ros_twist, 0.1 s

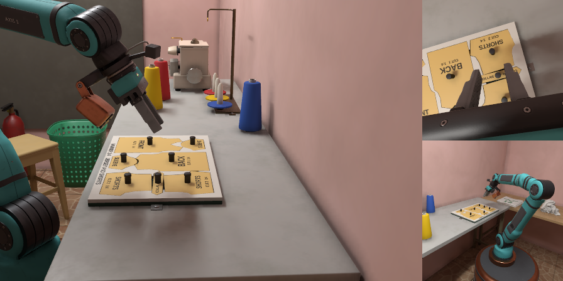R 420 -129 155, 53 0 -85, 1 -100 0, 36. Camera 515 -1068 430, 2 95 -32, 100 -2 2

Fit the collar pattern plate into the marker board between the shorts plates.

finished: true
